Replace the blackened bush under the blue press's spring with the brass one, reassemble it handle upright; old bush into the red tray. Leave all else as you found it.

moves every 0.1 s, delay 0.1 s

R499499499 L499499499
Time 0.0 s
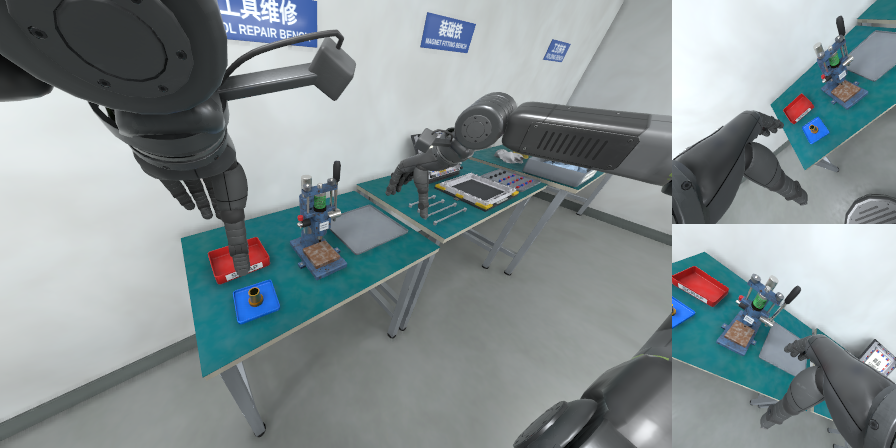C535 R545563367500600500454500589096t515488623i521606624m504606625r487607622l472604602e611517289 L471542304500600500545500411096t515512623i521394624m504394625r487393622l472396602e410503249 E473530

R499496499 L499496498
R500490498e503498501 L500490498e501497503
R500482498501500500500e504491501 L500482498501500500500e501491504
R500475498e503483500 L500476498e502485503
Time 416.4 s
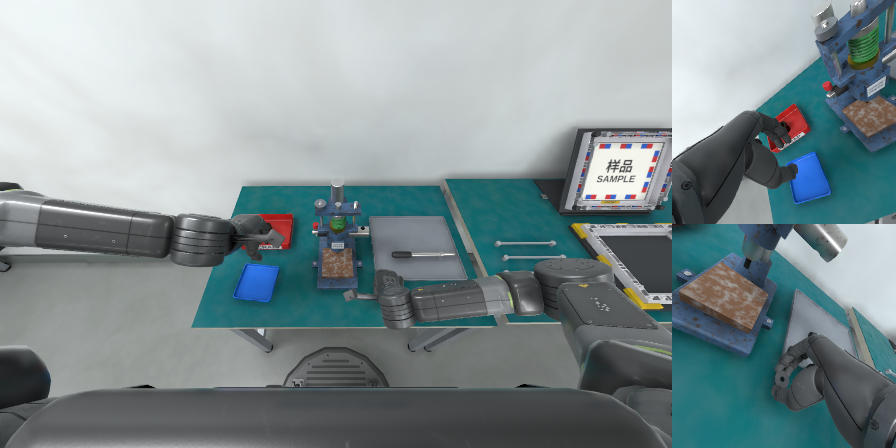C552 R533666314500600500516500599019t515527624i523560625m506562625r490540561l479540555e605592287 L454617322500600500501500400032t515477624i524430625m507430625r490460566l479461559e380542285 E500552

R509452510500475500500t502517495i499491497l500500498
R513446516500462500500t502519494i498490496m500491496r500501497l500501498e542440491
R515445518499455500500t502522493i498489496m499490496l500501498e542431485
R514448517500456500500e533436482
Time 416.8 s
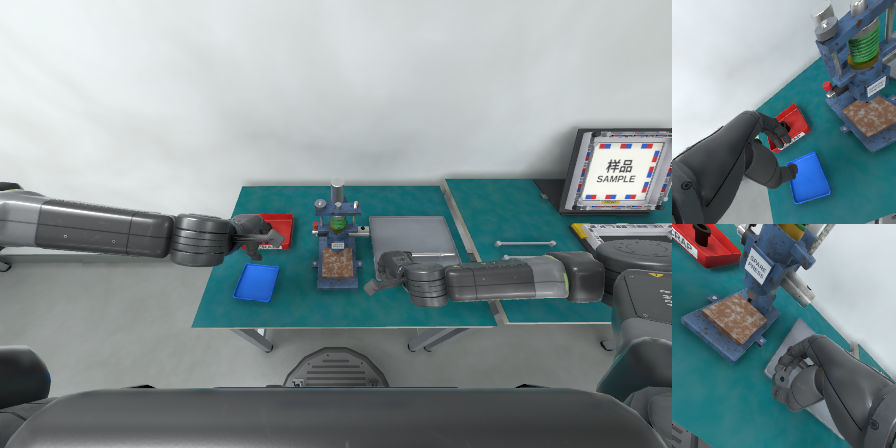C552 R538645320501600500468501595018t515528624i524559625m506562625r490541557l478541552e619570284 L454617322500600500501500400032t515477624i524430625m507430625r490460566l479461559e380542285 E500552

R510454515500461501500r500501499l500501499
R507459514500464501500t502521494
R503463514500468501500
R499466512500472500500r499502499
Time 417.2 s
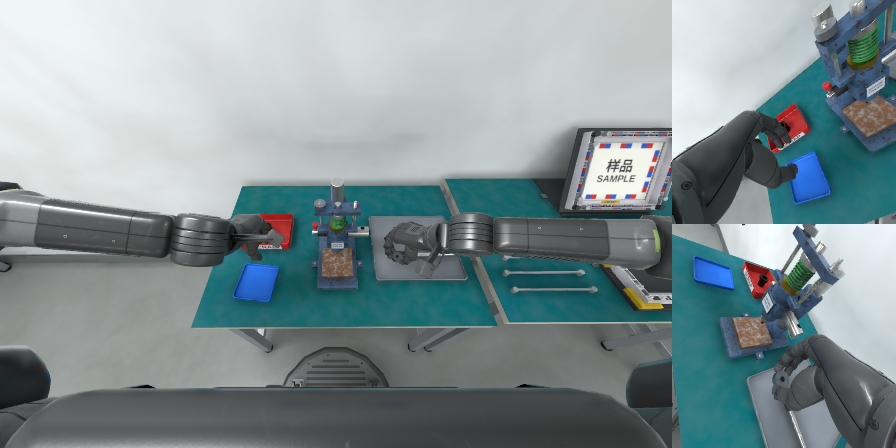C552 R541628326500600500425500567018t514528624i524559625m505562625r490542556l478542551e626551279 L454617322500600500501500400032t515477624i524430625m507430625r490460566l479461559e380542285 E500552

R497468512500473500500
R495468512500471500500e495487507
R491464513500468500500e492504512
R486460512499464500500e486507520
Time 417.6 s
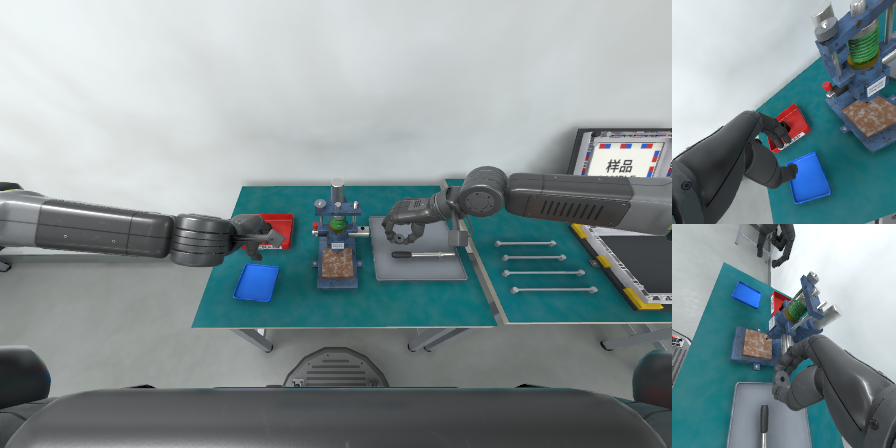C552 R539614331501600501405500531018t514528624i524559625m505562625r490543556l478542551e623545283 L454617322500600500501500400032t515477624i524430625m507430625r490460566l479461559e380542285 E500552

R482455514499459500500e475499531
R477448516500454501500e464493540
R475450516500450501500e453491545
R475456514500447500500e444489545
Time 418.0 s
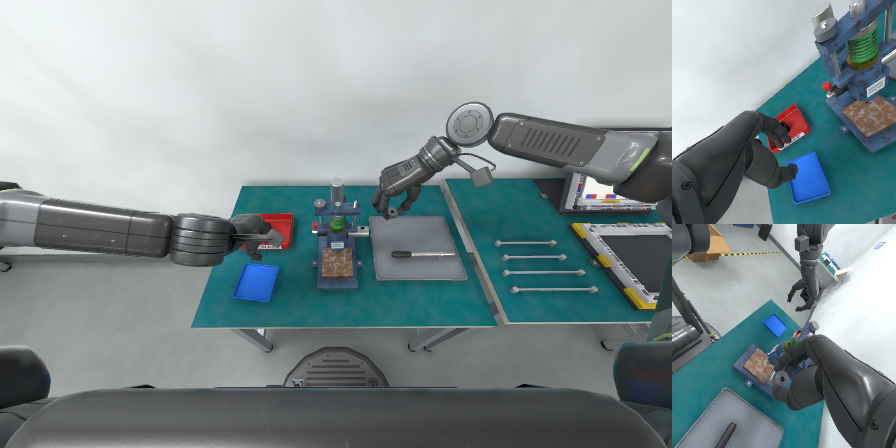C552 R530595338500600500405500469018t514528624i524559625m505562625r490543556l478542551e609543297 L454617322500600500501500400032t515477624i524430625m507430625r490460566l479461559e380542285 E500552

R478472509500446499500e439492541
R480487503500445499500e437495535
R483497500500444500500e438496528
R484502499500443500500e438497522
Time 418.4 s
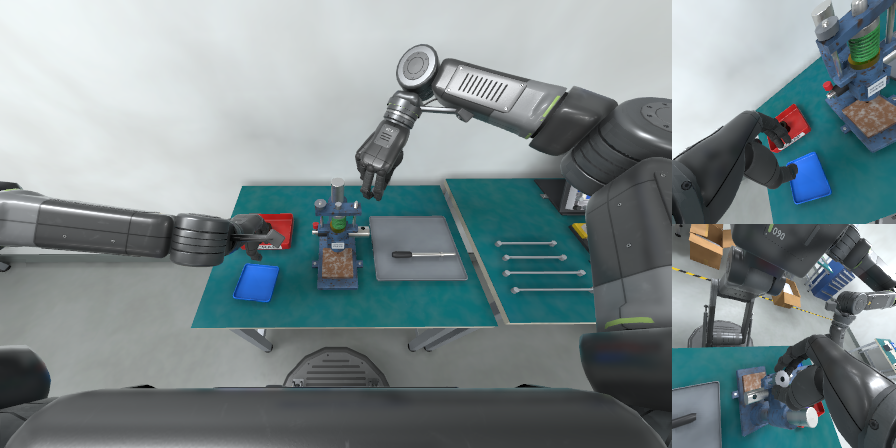C552 R523587340499600500446500416018t514528624i524559625m505562625r490543556l478542551e591540309 L454617322500600500501500400032t515477624i524430625m507430625r490460566l479461559e380542285 E500552

R484504498500442499500e440494515
R484505498501443499500e444487509
R484503499501442499500e446474502
R485503499501443500500e453470497 L501499499
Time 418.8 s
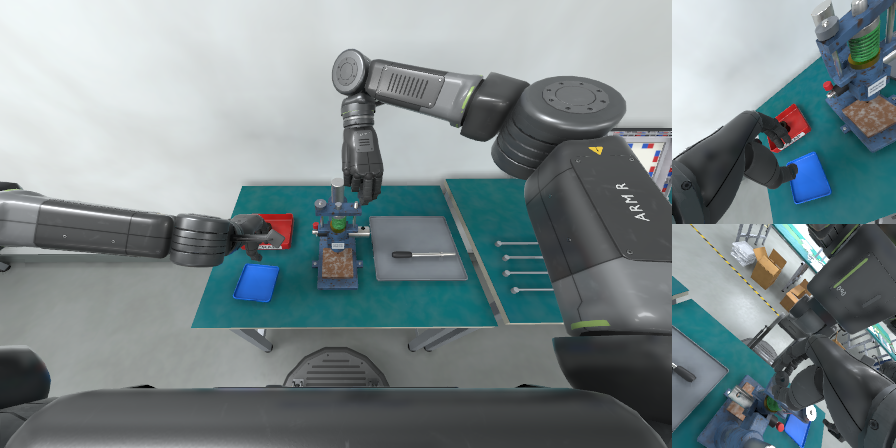C552 R515589340500600500535500406018t514528624i524559625m505562625r490543556l478542551e562535316 L454617322500600500501500400032t515477624i524430625m507430625r490460566l479461559e381542285 E500552

R489502498500457500500e468479496
R496501498500478500500e486492498
Re495498500
hold
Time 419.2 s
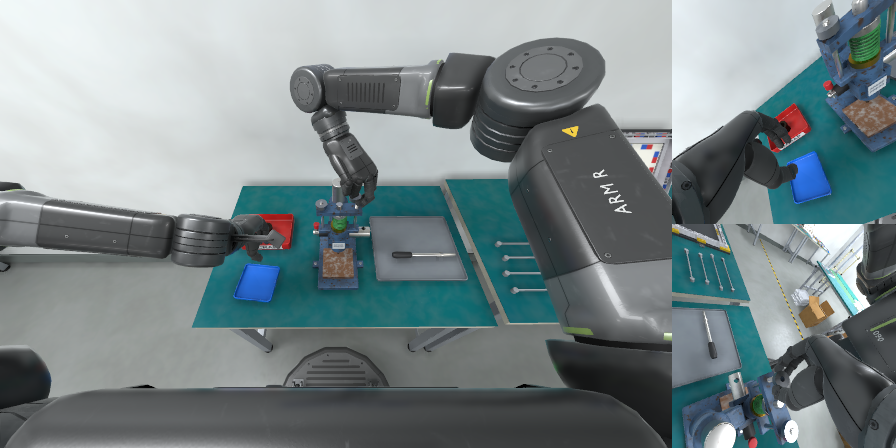C552 R512589340500600500568500427018t514528624i524559625m505562625r490543556l478542551e554529315 L454617322500600500501500400032t515477624i524430625m507430625r490460566l479461559e381542286 E500552

hold
R502500499
R504502499500500501500
R505505499
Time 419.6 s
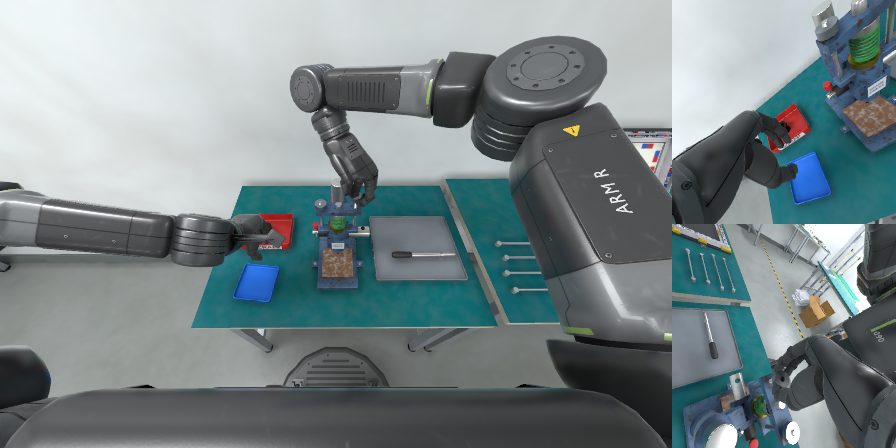C552 R512590340500600500568500427018t514528624i524559625m505562625r490543556l478542551e555529315 L454617322500600500501500400032t515477624i524430625m507430625r490460566l479461559e381542285 E500552

R504507499
R502506499
hold
hold
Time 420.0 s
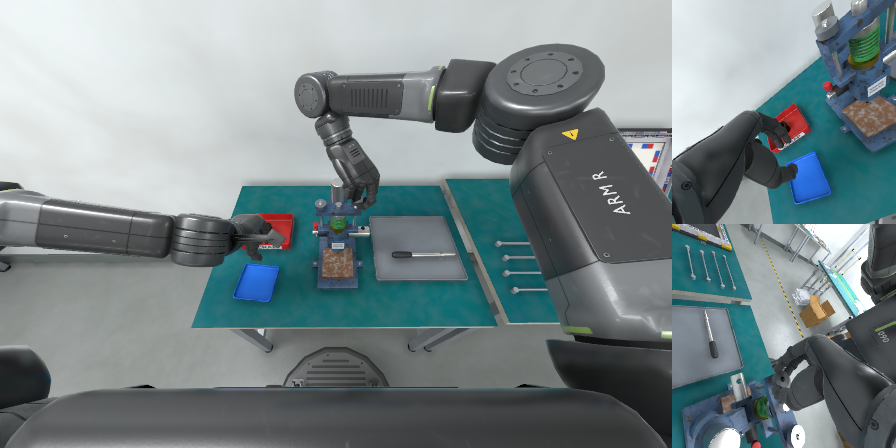C552 R513593340499600499568500427018t514528624i524559625m505562625r490543556l478542551e555531315 L454617322500600500501500400032t515477624i524430625m507430625r490460566l479461559e381542285 E500552

hold
hold
R502499499
R503499498
hold
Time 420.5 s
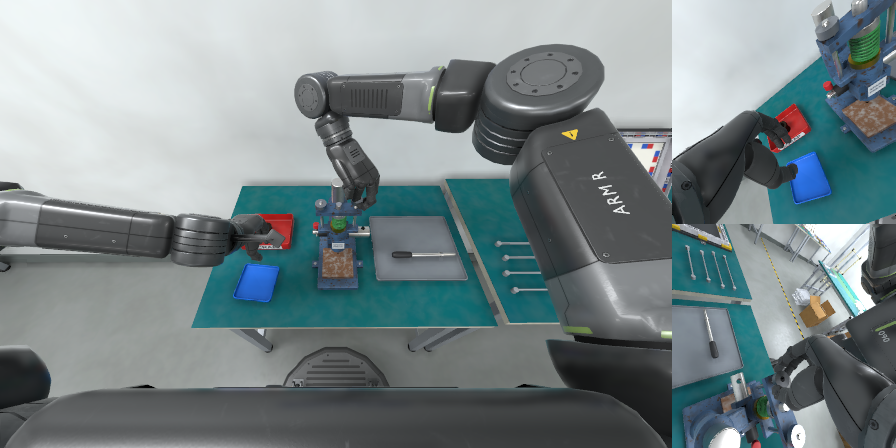C552 R513593340499600500568500427018t514528624i524559625m505562625r490543556l478542551e556531315 L454617322500600500501500400032t515477624i524430625m507430625r490460566l479461559e381542285 E500552

hold
R501499499
R500501499
R500504499
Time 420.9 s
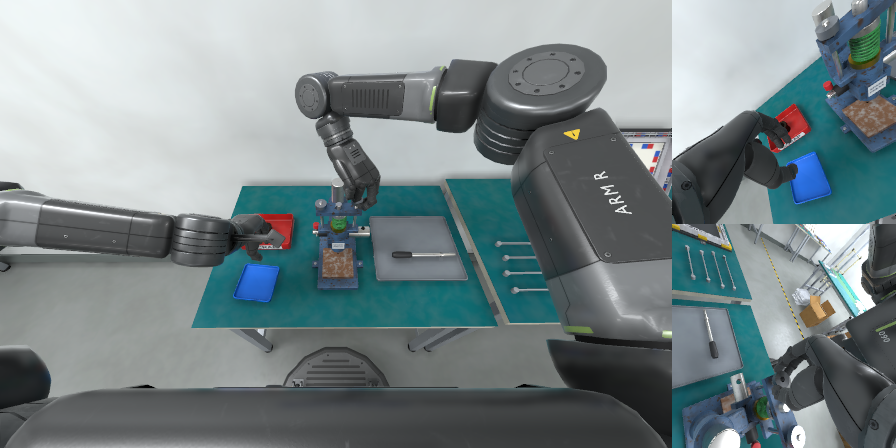C552 R513593340499600500568500427018t514528624i524559625m505562625r490543556l478542551e556531315 L454617322500600500501500400032t515477624i524430625m507430625r490460566l479461559e381542285 E500552

R499506498
R499506498500504499500
R500503498500525499500e503504501
R500501499500548500500
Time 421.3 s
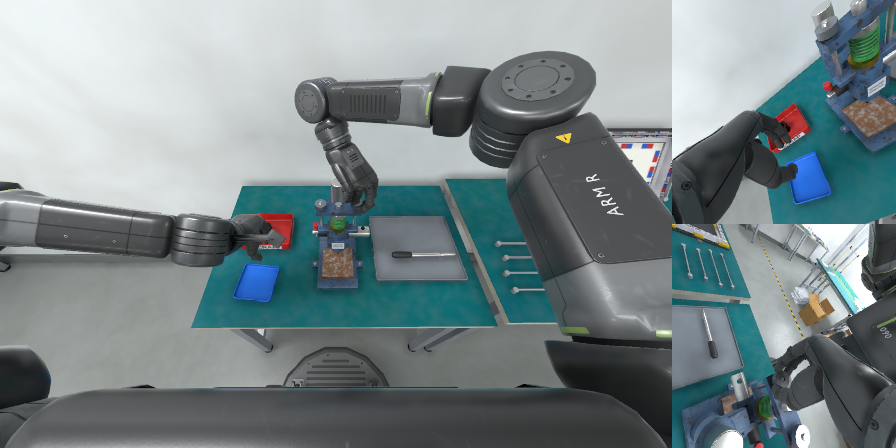C552 R513595340500600500558500418018t514528624i524559625m505562625r490543556l478542551e555532316 L454617322500600500501500400032t515477624i524430625m507430625r490460566l479461559e381542285 E500552

R500501499500560500500e529508500
R500501499500564500500e539503497
R501501500500564500500i497488496
R501501500500564501500
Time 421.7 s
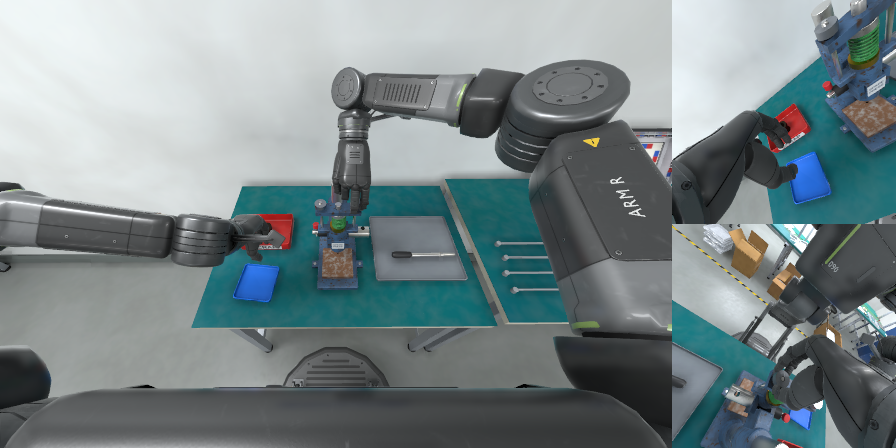C552 R512595340501600500475500403018t514529624i524559625m505563625r490543556l478542551e570534315 L454617322500600500501500400032t515477624i524430625m507430625r490460566l479461559e380542285 E500552

R501501500500563501500
R502501501500564501500
R502501501501565500500e550483474
R502501501501563500500e538471472
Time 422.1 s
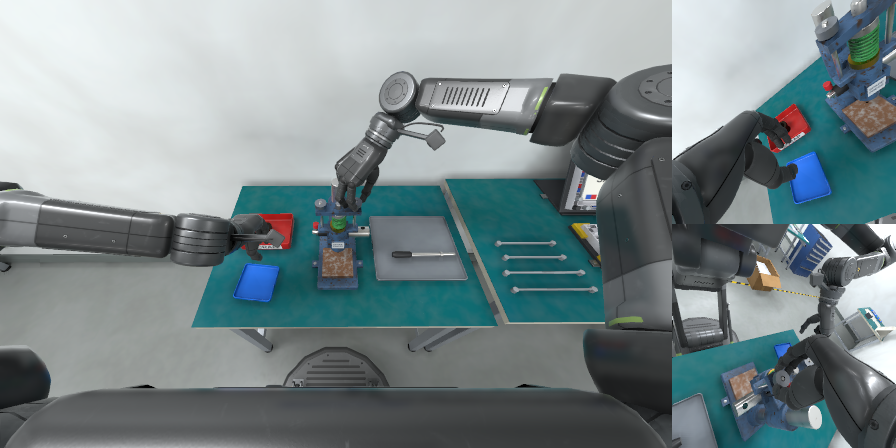C552 R512595340501600500409501459018t514529624i524560626m505564625r490543556l478542551e592530307 L454617322500600500501500400032t515477624i524430625m507430625r490460566l479461559e380542285 E500552

R502501501500559501500t503519494i497487495m501488495e522460473
R502501501500554501500
R503501500500544501500e482442479
R503501500501529500500
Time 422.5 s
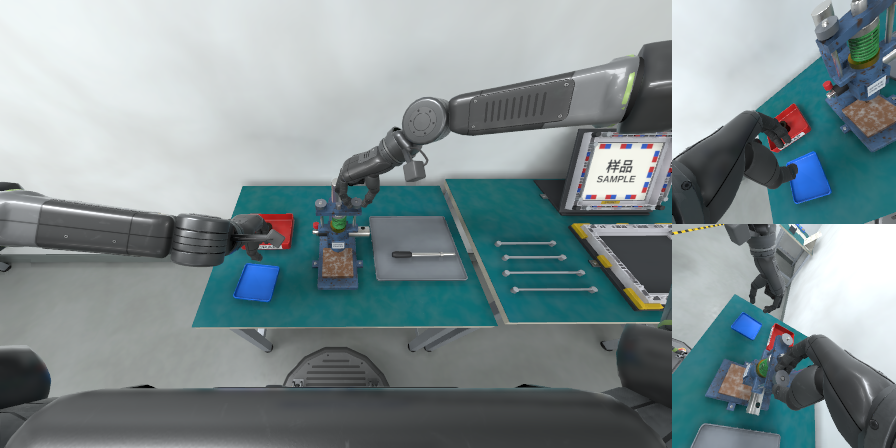C552 R512595340500600500405500532018t514529624i524560626m507563625r490543556l478542551e594511297 L454617322500600500501500400032t515477624i524430625m507430625r490460566l479461559e380542286 E500552

R503501500500518500500
R504501500500515500500
R505501500500515500500e477476492
R505501499500514499500e483484494
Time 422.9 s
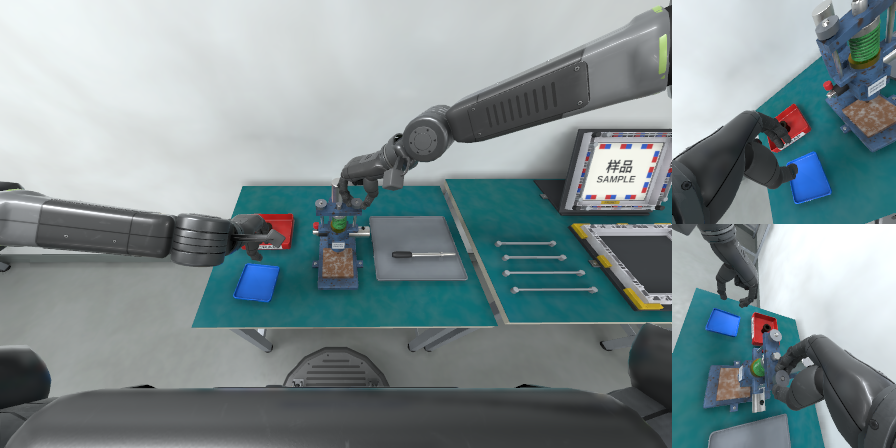C552 R512595340499600500416499554018t514529624i524560626m507564625r490543556l478542551e584499294 L454617322500600500501500400032t515477624i524430625m507430625r490460566l479461559e381542286 E500552

R504501499500514499500e490491496
R504501499500514499500e492494497
R504501499499514499500e495496499
R504501498499518499500e505505503
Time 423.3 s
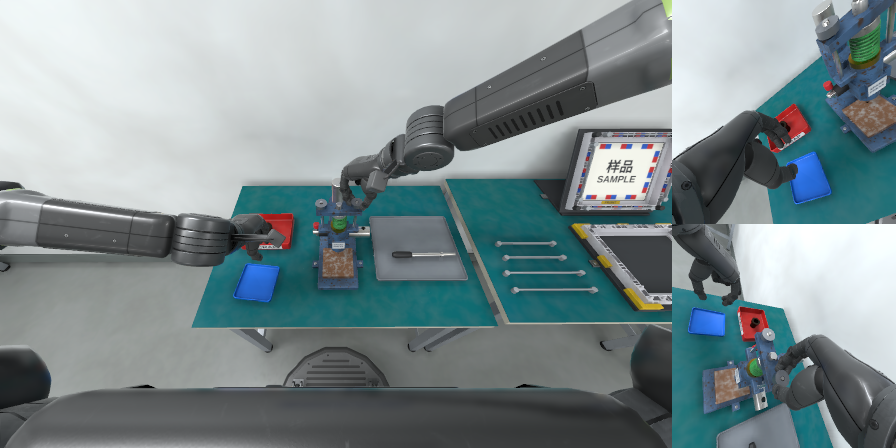C552 R512595340500600500427500568018t514529624i524560626m507564625r490543556l478542551e581496292 L454617322500600500501500400032t515477624i524430625m507430625r490460566l479461559e381542286 E500552

R504502498500528499500e516519510
R504501499501537500500
R505500499500544500500
R504501498500553500500e464496512
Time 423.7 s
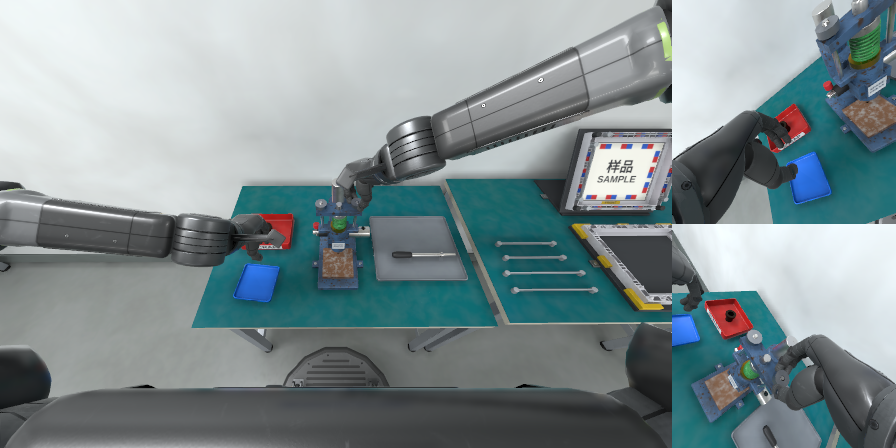C552 R512595340499600500466500594018t515529624i524561626m508564625r490543556l478542551e583501296 L454617322500600500501500400032t515477624i524430625m507430625r490460566l479461559e381542285 E500552

R503501498500560499500e453499515
R503501498500564499500e461520525
R503501498500563499500e474542533
R504501498499564499500
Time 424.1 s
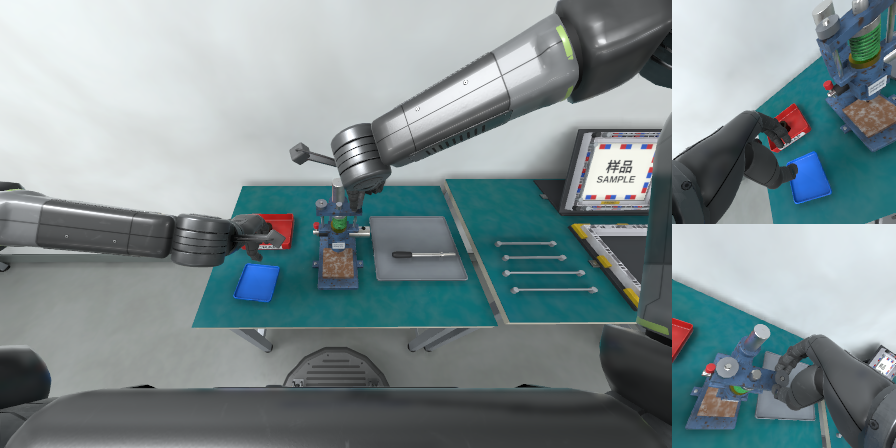C552 R512595340499600501549500587018t515529624i524560626m508563625r490543556l478542551e569508305 L454617322500600500501500400032t515477624i524430625m507430625r490460566l479461559e381542286 E500552

R503501497499564499500
R502500496499564499500e461516510
R501500496499556499500t502521493m498491496e470515507
R501500496499534500500e481509504
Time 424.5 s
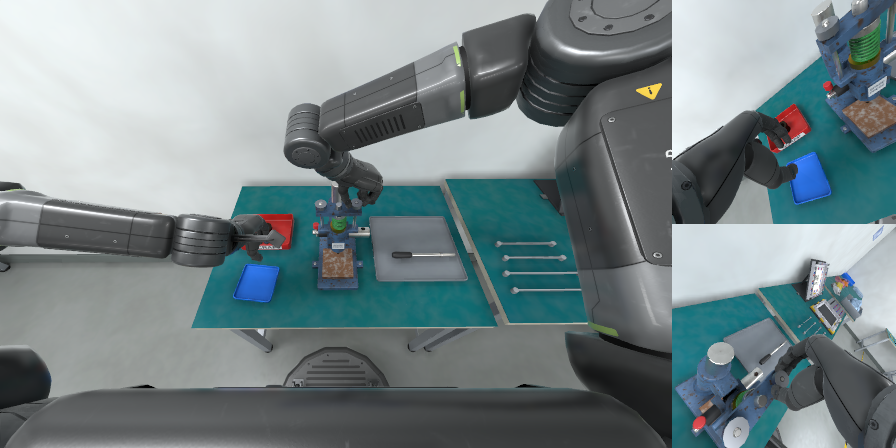C552 R513595340500600500598500519018t515528624i524559625m507562625r490543556l478542551e555516310 L454617322500600500501500400032t515477624i524430625m507430625r490460566l479461559e381542285 E500552

R501500496500512500500e493503501
hold
hold
Rt501514497i499492498m500494498
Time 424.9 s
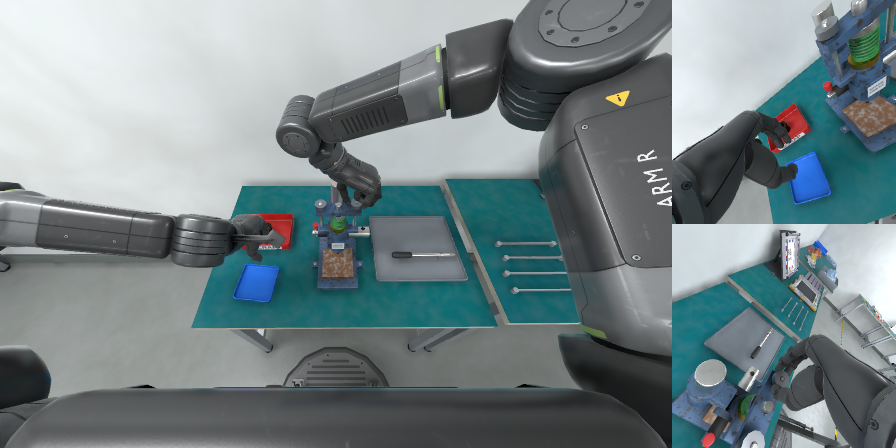C552 R512595340500600501600500508018t516528624i523560625m506562625r490543556l478542551e553517310 L454617322500600500501500400032t515477624i524430625m507430625r490460566l479461559e381542285 E500552

R501500497499499500500t500503499i500498499m500498499
Rt500499500i500501500m500501500
R501500497500494500500t500499500m500501500
R501500497500474500500t499498500i499501500m500502500
